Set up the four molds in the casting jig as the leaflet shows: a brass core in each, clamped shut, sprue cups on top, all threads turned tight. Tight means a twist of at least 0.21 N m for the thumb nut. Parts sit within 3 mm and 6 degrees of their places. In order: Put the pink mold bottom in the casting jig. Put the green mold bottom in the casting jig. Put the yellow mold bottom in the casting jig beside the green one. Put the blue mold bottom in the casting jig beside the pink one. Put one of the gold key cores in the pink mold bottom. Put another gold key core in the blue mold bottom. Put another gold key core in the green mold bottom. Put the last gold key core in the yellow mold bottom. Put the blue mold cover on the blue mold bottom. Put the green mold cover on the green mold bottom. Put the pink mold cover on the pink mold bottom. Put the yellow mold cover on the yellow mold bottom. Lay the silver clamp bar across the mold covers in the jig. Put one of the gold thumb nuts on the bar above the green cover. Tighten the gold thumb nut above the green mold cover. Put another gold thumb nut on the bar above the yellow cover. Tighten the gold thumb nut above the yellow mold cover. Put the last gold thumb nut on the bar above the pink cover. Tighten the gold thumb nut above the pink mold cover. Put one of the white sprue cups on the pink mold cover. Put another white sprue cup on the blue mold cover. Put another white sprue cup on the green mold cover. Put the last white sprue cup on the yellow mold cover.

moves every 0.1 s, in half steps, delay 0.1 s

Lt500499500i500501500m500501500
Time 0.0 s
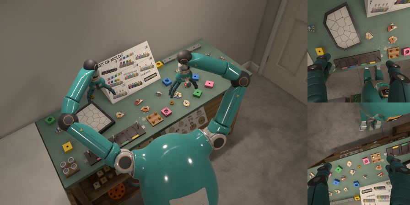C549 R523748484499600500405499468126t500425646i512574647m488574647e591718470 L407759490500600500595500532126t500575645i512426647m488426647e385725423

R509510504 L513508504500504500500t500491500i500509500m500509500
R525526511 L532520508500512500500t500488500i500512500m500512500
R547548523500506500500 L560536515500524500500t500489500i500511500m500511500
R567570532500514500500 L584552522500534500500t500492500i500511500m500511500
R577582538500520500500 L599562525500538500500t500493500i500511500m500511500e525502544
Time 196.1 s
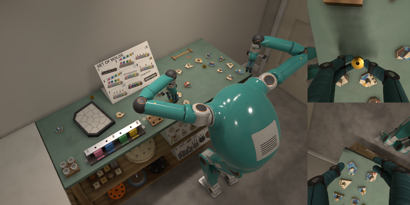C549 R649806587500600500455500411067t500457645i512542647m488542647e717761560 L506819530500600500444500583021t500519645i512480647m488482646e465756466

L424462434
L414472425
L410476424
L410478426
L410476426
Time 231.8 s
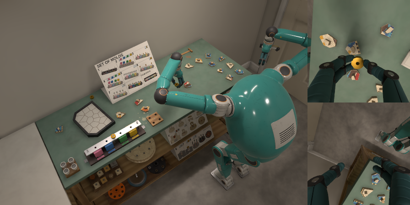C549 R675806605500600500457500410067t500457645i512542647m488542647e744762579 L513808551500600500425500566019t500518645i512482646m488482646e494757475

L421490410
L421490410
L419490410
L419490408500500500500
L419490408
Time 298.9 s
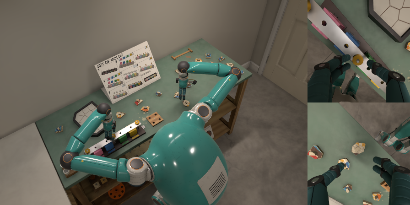C549 R526806531500600500482500402067t500457645i512542647m488542647e600761524 L417808457500600500519500598038t500528645i512472647m488473647e381763393

L500514500
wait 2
Lt500497500i500504500m500505500
Lt500496500i500505500
Li500505500m500505500
Lt500496501i500505500m500505500
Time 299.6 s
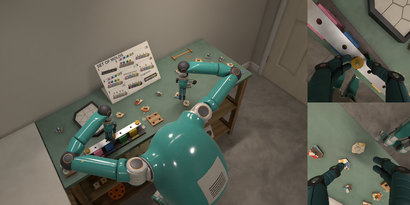C549 R526806531500600500482500402067t500457645i512542647m488542647e600761524 L417810457500600500519500598032t500525645i512476647m488477647e381764393

Lt500496501i500505500m500505500
Lt500496500i500505500m500506500
Lt500494500i500505500m500501500
Lt500494500i500500499
Lt500499500i500501500m500502499
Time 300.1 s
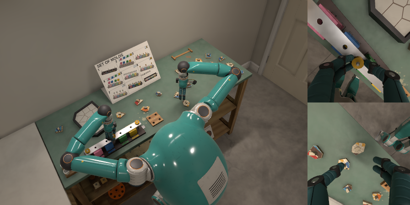C549 R526806531500600500482500402067t500457645i512542647m488542647e600761524 L417810457500600500519500598022t500519646i512480647m488479647e381763393

Lt500491496i500509497m500511496
Lt500483491i500517494m500519493
Lt500476488i500522491m500523491
L500500500i500520492
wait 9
L500500500502514500500
L500500500502528500500
L500498500500532500500
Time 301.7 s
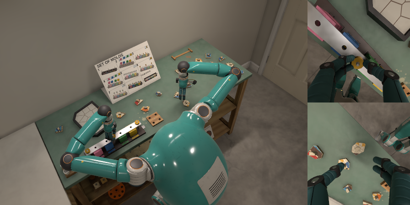C549 R527806531500600500482500402067t500457645i512542647m488542647e600761524 L417810457500600501529499596018t500518645i512483646m488482646e381764392

L500500502500532500500
L500500500500532500500
L500498500500532500500
L500500500500524500500
L500500500500516500500e499496496
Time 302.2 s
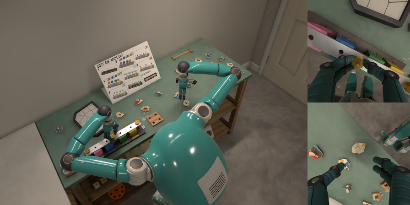C549 R526806531500600500482500402067t500457645i512542647m488542647e600761524 L418810457500600500554500584018t500518645i512483646m488482646e381765393

L500498500500512500500
L500500500500512500500
L500500500500498500500
hold
hold
